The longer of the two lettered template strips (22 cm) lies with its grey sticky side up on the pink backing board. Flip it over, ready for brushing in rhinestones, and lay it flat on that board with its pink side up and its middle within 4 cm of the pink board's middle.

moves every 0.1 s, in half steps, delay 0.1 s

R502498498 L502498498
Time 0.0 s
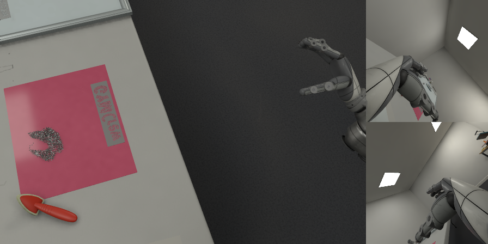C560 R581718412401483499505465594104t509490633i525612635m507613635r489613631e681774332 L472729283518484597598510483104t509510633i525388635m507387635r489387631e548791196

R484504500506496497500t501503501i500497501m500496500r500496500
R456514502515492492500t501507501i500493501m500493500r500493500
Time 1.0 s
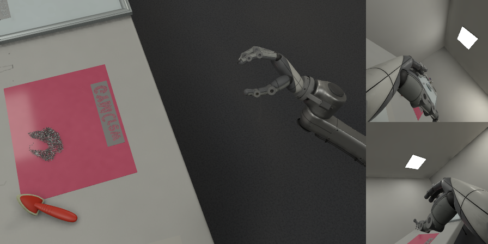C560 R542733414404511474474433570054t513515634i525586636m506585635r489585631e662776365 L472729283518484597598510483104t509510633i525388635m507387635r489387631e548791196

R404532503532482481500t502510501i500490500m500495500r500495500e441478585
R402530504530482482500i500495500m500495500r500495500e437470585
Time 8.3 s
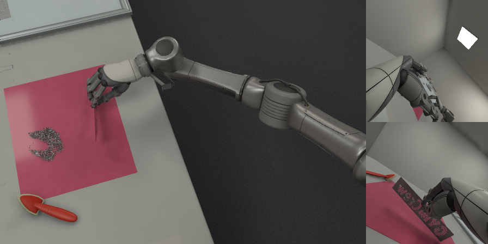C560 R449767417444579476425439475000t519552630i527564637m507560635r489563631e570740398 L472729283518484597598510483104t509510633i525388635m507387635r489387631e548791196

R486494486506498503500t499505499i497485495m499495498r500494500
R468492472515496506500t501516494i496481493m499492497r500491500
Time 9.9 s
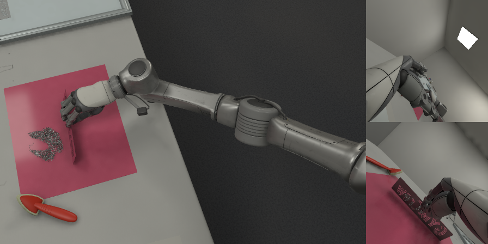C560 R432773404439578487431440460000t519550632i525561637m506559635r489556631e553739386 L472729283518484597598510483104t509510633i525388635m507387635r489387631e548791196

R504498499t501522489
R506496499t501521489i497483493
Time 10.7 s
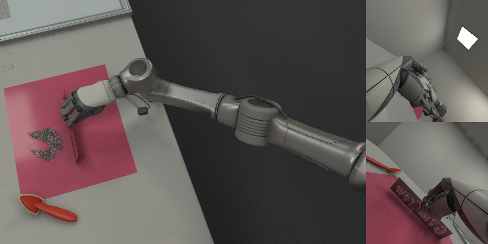C560 R432773405439578487431440460000t519550632i526561637m507559636r489557632e554739386 L472729283518484597598510483104t509510633i525388635m507387635r489387631e548791196

R504494497500500498500i500501500m500501500r500501500
R502498498501502494500
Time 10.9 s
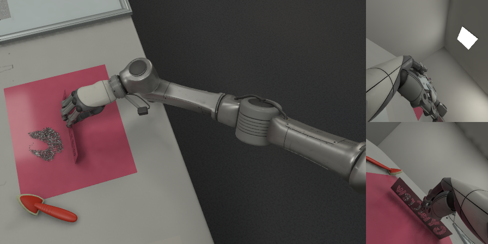C560 R432772405440579487431440460000t518548632i526562637m507560636r489557632e554739386 L472729283518484597598510483104t509510633i525388635m507387635r489387631e548791196

R502498498504504487500t500500499i500501500m500501500r500502500
R501500496509508475500t500499500m500501500r500502500
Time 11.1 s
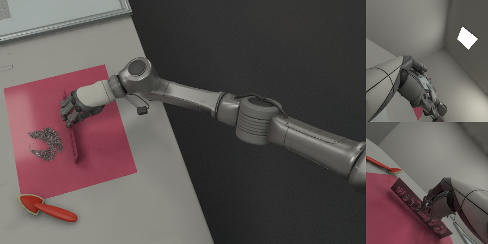C560 R432773405443581489428444460000t518548632i526563637m507560636r489558632e554738387 L472729283518484597598510483104t509510633i525388635m507387635r489387631e548791196

R503500494511510466500t499495500i500505499m500505499r500505500
R503500494513510464500t498490502i499504499m500506499r500507500
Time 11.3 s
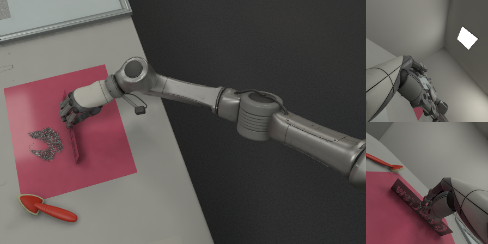C560 R432773404453588495420455461000t518547632i526564637m507562636r489560632e554734390 L472729283518484597598510483104t509510633i525388635m507387635r489387631e548791196

R503504494513510464500t498486503i499503499m500504500
R501504496513510464500t498487502i499500499m500501500
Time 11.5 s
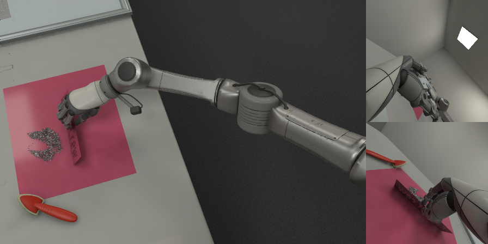C560 R433775404464593500414467462011t517539633i525567636m507566635r488565632e552728391 L472729283518484597598510483104t509510633i525388635m507387635r489387631e548791196

R501504496513510464500t498490501i500499499
R501502496513512464500t499494501i500499500
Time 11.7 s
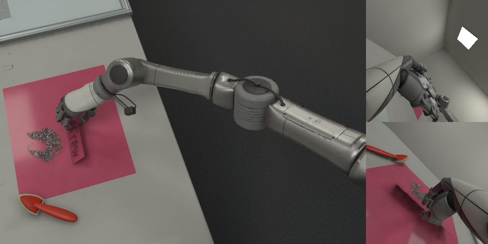C560 R433776404477597506409481464018t516532634i525566635m507566635r488566632e548722389 L472729283518484597598510483104t509510633i525388635m507387635r489387631e548791196

R501500496510510470500i500499500
R504496497506504485500t500499501
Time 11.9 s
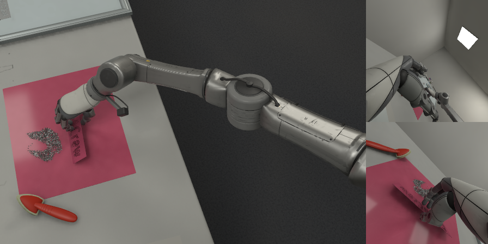C560 R434776404488599510406492467020t515529635i525566636m507565635r488566632e543718385 L472729283518484597598510483104t509510633i525388635m507387635r489387631e548791196

Rt500502500
Rt500503500
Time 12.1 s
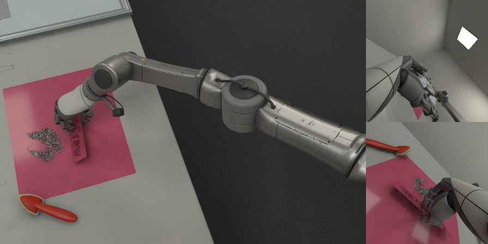C560 R434776404490599511406495467020t515530635i525565635m507565635r488566632e542717385 L472729283518484597598510483104t509510633i525388635m507387635r489387631e548791196

R504498499t501504500
Rt501504500
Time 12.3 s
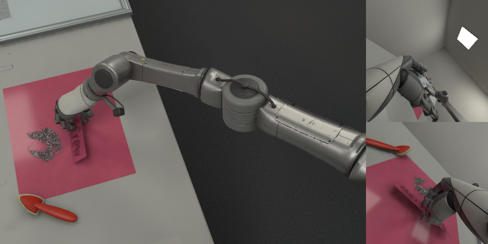C560 R434776405490599511406495467018t515532635i525565635m507565635r488566632e542717385 L472729283518484597598510483104t509510633i525388635m507387635r489387631e548791196

Rt501504499
R504498497t500501499i500502500m500502500r500502499
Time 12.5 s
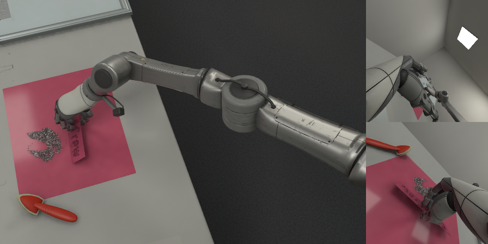C560 R434776404490599511406495467015t516534635i525565635m507565635r488566632e542717385 L472729283518484597598510483104t509510633i525388635m507387635r489387631e548791196

R510510501501500496500t499496499i500505500m500505500r500505499
R516524502503500490500t498490499i500508500m500508500r500508500
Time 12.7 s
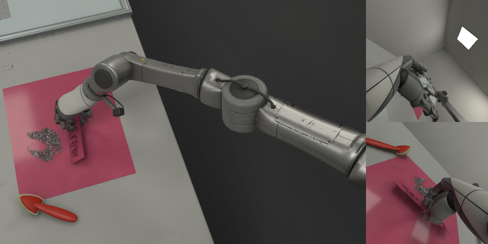C560 R434777405491599512406496467017t516534634i525567635m507567635r488568631e542717384 L472729283518484597598510483104t509510633i525388635m507387635r489387631e548791196

R514520500503500492500t498486499i500510500m500510500r500510500
Rt498488499i500510500r500508500
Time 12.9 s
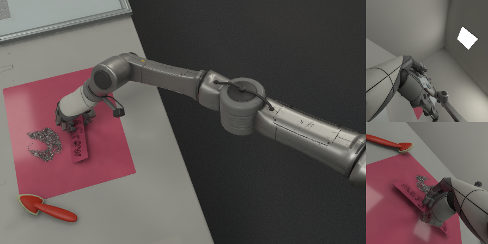C560 R436780405495599513406499467031t515526634i525573635m507573635r488574631e540718382 L472729283518484597598510483104t509510633i525388635m507387635r489387631e548791196

Rt499496500i500506500
R506498499t500502501i500505501
